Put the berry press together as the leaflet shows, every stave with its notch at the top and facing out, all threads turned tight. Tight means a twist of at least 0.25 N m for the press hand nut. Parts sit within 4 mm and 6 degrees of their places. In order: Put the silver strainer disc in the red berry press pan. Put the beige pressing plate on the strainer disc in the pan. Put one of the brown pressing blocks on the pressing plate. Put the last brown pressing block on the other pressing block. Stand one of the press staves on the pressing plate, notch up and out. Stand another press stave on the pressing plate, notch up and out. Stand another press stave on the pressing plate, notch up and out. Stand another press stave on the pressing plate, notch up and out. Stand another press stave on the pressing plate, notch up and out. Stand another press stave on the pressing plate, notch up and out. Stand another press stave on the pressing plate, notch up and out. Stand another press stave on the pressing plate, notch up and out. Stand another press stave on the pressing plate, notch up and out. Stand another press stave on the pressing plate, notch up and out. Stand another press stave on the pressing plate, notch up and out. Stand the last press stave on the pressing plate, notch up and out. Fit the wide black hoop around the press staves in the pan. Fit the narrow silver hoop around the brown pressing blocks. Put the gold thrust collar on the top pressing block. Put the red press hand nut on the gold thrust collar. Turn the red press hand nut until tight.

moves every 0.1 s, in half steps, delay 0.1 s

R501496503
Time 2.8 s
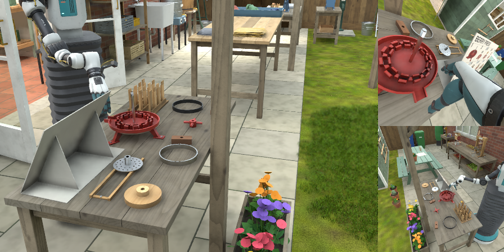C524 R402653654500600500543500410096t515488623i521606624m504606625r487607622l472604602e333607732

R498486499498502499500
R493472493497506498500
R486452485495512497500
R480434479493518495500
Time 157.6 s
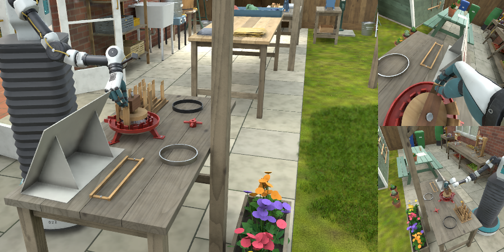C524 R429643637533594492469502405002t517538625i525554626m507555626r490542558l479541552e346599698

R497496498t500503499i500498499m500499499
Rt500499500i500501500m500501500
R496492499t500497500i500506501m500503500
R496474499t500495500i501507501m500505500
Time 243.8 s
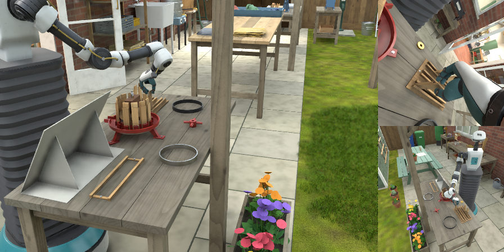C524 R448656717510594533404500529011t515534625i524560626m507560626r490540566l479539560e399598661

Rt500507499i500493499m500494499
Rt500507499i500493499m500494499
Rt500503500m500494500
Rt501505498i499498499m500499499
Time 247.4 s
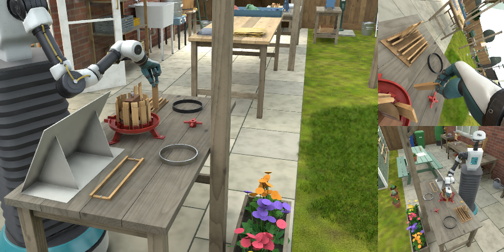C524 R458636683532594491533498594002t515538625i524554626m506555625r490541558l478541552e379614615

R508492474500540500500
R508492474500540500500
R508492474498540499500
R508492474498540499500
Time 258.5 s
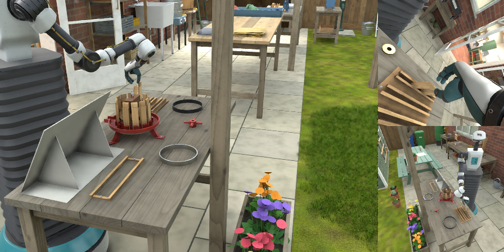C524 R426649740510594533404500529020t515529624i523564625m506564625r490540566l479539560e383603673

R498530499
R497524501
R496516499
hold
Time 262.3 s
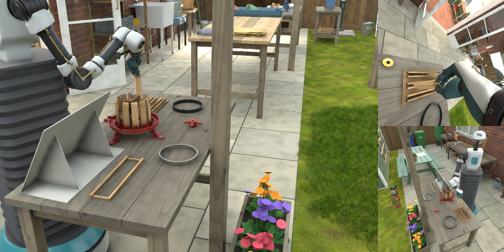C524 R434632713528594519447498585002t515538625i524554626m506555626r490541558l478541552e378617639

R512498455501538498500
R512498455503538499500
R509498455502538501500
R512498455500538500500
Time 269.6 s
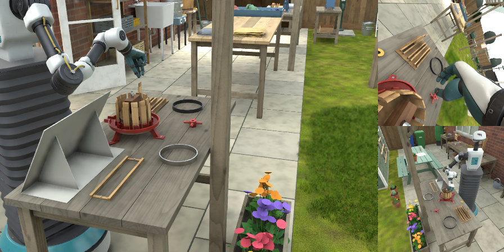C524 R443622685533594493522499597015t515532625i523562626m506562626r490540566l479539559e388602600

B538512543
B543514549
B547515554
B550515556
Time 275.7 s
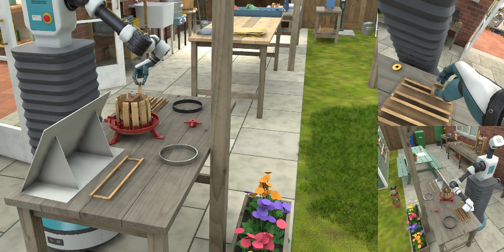C524 R431656755489593464404500530012t515534625i523561626m506560626r490540566l479539559e440589696

Rt500506500i500493500m500494500
Rt500506500i500493500m500494500
Rt500506499i500493499m500494499
Rt500504498i500497498m500498498
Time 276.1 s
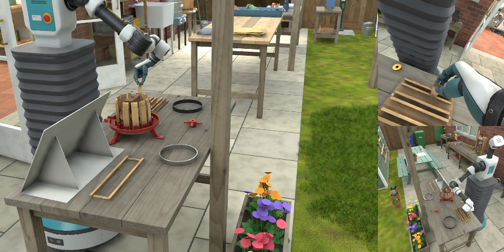C524 R431655755489593464404500530003t515537626i524555627m506555626r490540566l479539559e440589696

Rt501509497i499496498m500497498r500500498l500500498
Rt501510496r500500497
Rt501510497m500496498l501500497
R497484501r500500497l501501497
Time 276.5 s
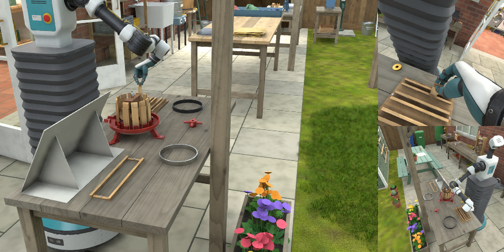C524 R431656755489593464404500530002t515538625i524555626m506555626r490540564l479539557e440589696

R497462501r500500497
R504440501498504499500
R512430503496510495500i499495498r500500497l500500498
R520440506492516490500
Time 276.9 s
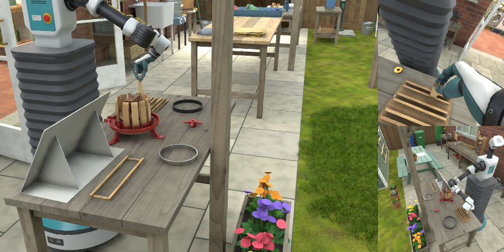C524 R432645755490593464405502533002t515538625i524555626m507555626r490540561l479540555e449574695

R529462508487524487500
R535482509487530484500r500501498l500501499
R539490510485532483500
R539490510485532483500
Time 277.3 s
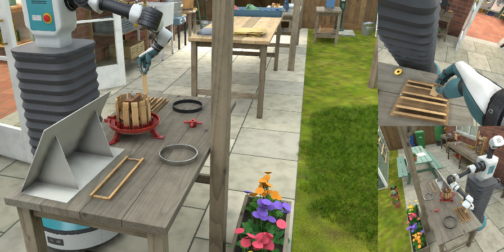C524 R440640757492590457415516549002t515538625i524555626m507555626r490541558l479541553e455560697

R539490510485532483500
R540492508486532481500t502509497r500502499l500501499
R540492508486532481500
R539492510486530481500
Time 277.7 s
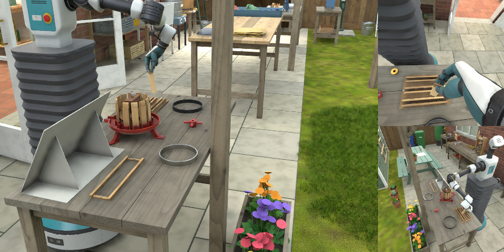C524 R448639758492586450431532565002t515538625i524555626m507555625r490542557l478542552e457554699

R539490510486530481500
R539490510486532481500
R540490508485532483500
R538492509487532484500
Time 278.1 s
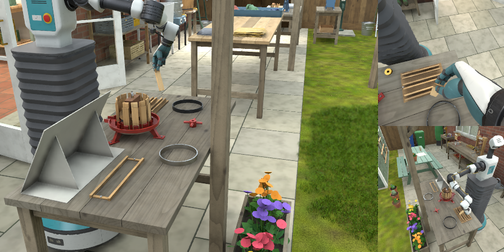C524 R457637760491582443453547574002t515538625i524555626m507555625r490543557l478542552e456557699

R538490509488532482500
R536488508488532482500
R537488506488532482500
R537490506488532482500
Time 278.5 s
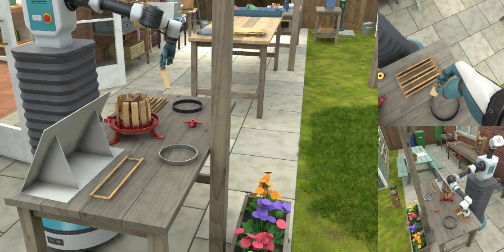C524 R465635761487578439477558578002t515538625i524555626m507555625r490543557l478542552e455562699

R537488506490534483500
R534488507491534484500
R535486505492534483500
R533486505492534483500
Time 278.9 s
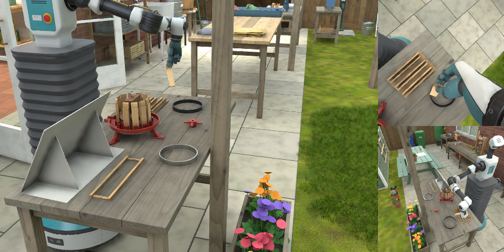C524 R473634763480576438504564577002t515538625i524555626m507555625r490543557l478542552e454566701

R534484504492534483500
R533486505494534484500
R532484503494534484500
R530484502496534485500
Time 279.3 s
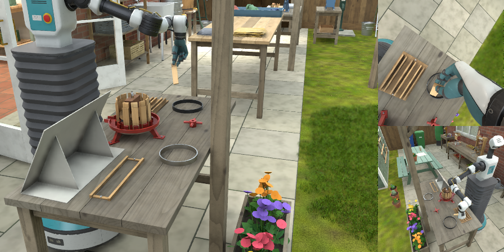C524 R480631764474576440527565571002t515538625i524555626m507555625r490543557l478542552e453568702

R530484502497534483500
R530484502497536483500
R530484502499536484500
R530482502499536484500
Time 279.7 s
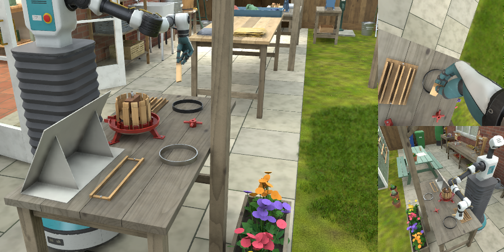C524 R487629764467578447554562557002t515538625i524555626m507555625r490543557l478542552e453569704

R529480500499534484500
R527482499499534484500
R530480499500534483500
R530480499500536483500
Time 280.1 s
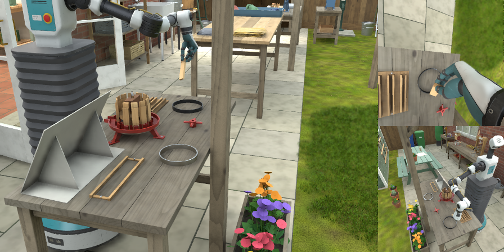C524 R494625765464582455573555540002t515538625i524555626m507555625r490543557l478542552e454570705

R528480498501536484500
R526482498501534484500
R527480496501534484500
R527480496501536484500
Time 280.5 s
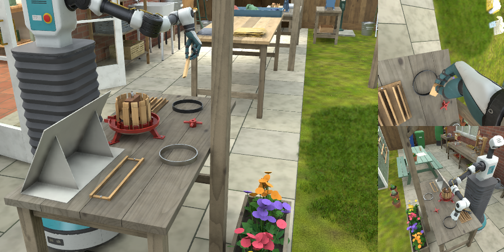C524 R500622765463586466587545520002t515538625i524555626m507555625r490543557l478542552e454570707

R525478495502536482500
R523480494502534482500
R525478493504534483500
R523478491504534483500
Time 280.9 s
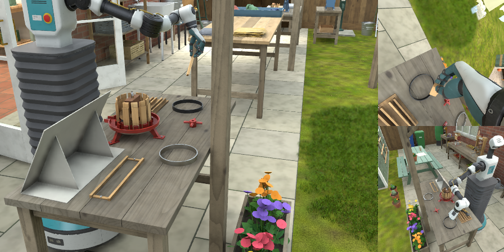C524 R506619764466591475594535500002t515538625i524555626m507555625r490543557l478542552e454570707

R524476490504534483500
R524476490505534482500
R522474489505534482500
R520474489505534482500
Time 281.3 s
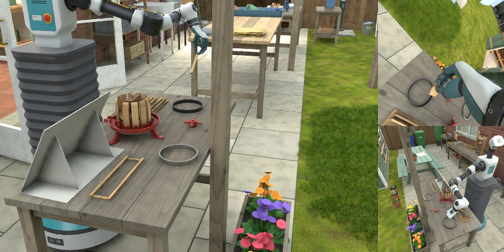C524 R512614763474596488594522474002t515538625i524555626m507555625r490543557l478542552e455567707

R520476489505534482500
R521476488505532482500
R519476486505532482500
R519474486506534480500
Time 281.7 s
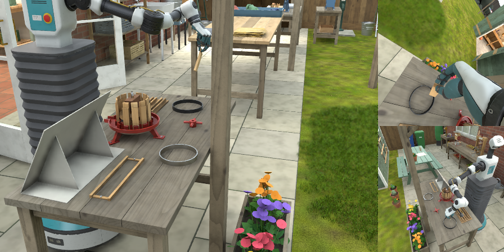C524 R518610761485599497588512453002t515538625i524555626m507555625r490543557l478542552e455566707

R516474487506534480500
R517472485506534480500
R517474485505532482500
R517474485506532480500
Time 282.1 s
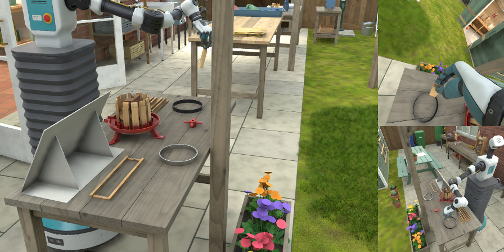C524 R523605758499600504574503433002t515538625i524555626m507555625r490543557l478542552e455567708

R516476487506532480500
R516474487506534480500
R515476489508532481500
R516476487506532480500
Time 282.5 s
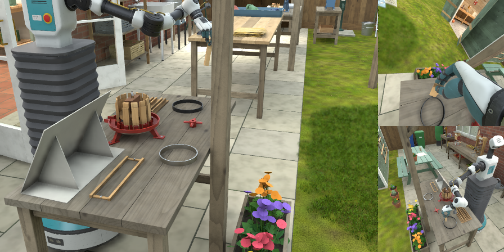C524 R527601756515599508556498418002t515538625i524555626m507555625r490543557l478542552e454570712

R517474485506532480500
R516476487506534480500
R518474488506534480500
R514480490507530483500
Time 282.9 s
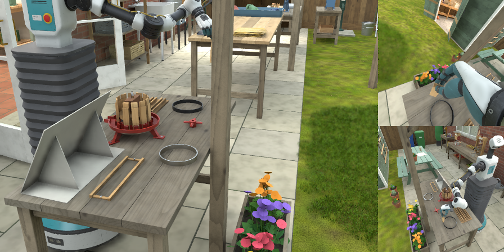C524 R533596753530595507535496406002t515538625i524555626m507555625r490543557l478542552e453574719

R510482492505522486500
R505488493501514491500
hold
hold
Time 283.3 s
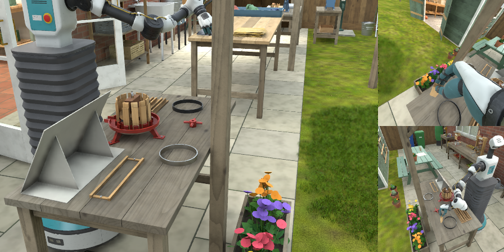C524 R535594752537593505524496403002t515538625i524555626m507555625r490543557l478542552e453575723

hold
hold
hold
R495496497
hold
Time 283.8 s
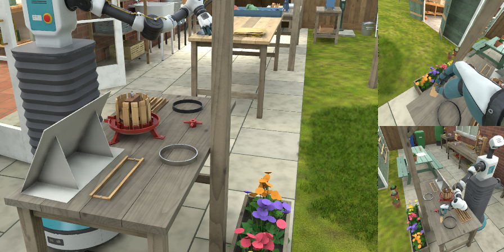C524 R535594752537593505524496403002t515538625i524555626m507555625r490543557l478542552e453575723

hold
hold
hold
B501502495
B502507487
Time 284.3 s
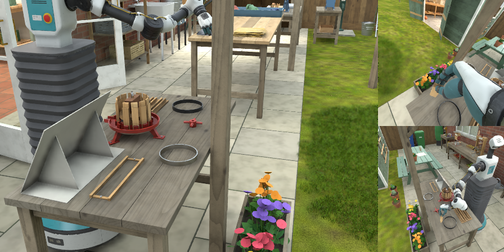C524 R535594752537593505523496403002t515538625i524555626m507555625r490543557l478542552e453575722

B504512477
R492492502 B506517468
B509521459
B511525451
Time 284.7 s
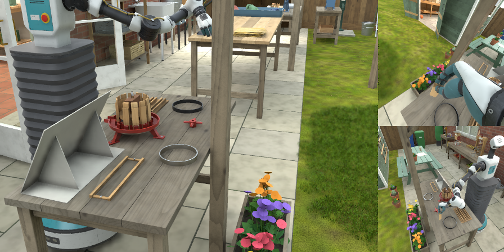C524 R531594740537593502516496401002t515538625i524555626m507555625r490543557l478542552e446575716

B512529444
B513532437
B515535431
B517537425
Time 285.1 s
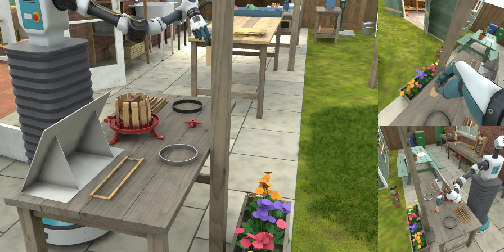C524 R521594718537593497501496400002t515538625i524555626m507555625r490543557l478542552e435575708

B517539422
B518541419
B518542418
B518541418
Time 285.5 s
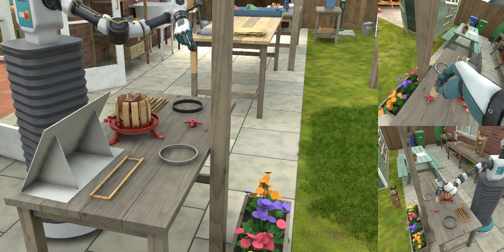C524 R496594684535593487475496403002t515538625i524555626m507555625r490543557l478542552e408575696

B519541417
B518540420
B517539423
B516536427
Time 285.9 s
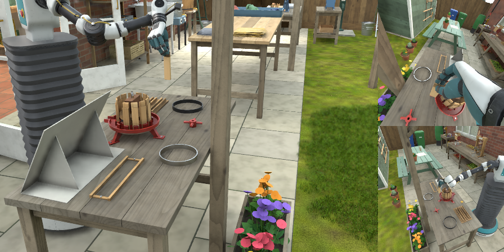C524 R467594659531593479453496412002t515538625i524555626m507555625r490543557l478542552e383575692

B515534432
B514531438
B512527446
B510524453
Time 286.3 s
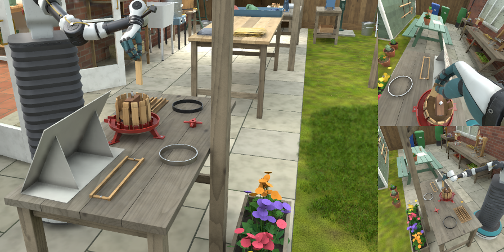C524 R439594645526593473437496423002t515538625i524555626m507555625r490543557l478542552e365575693

R499498502 B507520462
B506515470
B504510479
Rt503509498i499496499m499495498 B502506489
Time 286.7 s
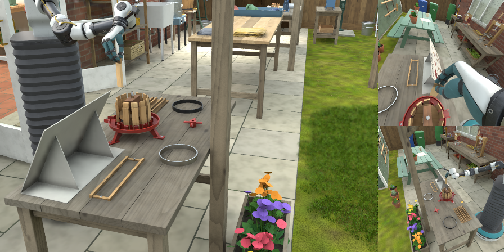C524 R422594640523593471429496430002t515538625i524555626m507555625r490543557l478542552e355575695

hold
hold
hold
hold
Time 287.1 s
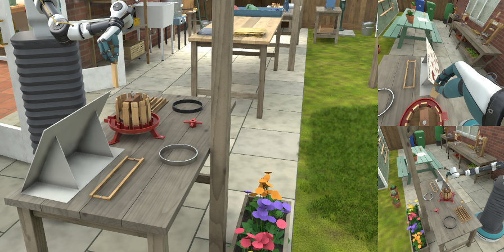C524 R421594639523593470428496431002t516538625i524556626m506555625r490543557l478542552e354575695

hold
R492510504
R486526503
R483534503500502500500t501509497i499494498m500496498
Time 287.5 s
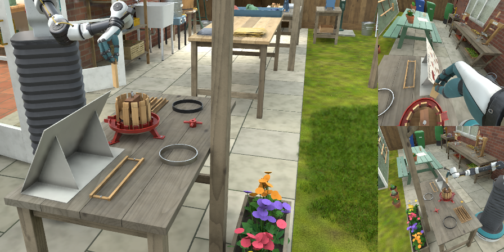C524 R420596639523593470428496431002t516538625i524556626m506555625r490543557l478542552e352575694

R484528501
R491516503
hold
R498496503
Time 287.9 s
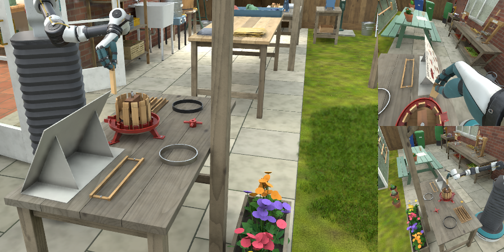C524 R418602639523593470427496432002t516538625i524555626m506555625r490543557l478542552e349576693

hold
hold
hold
R501520506499500497500
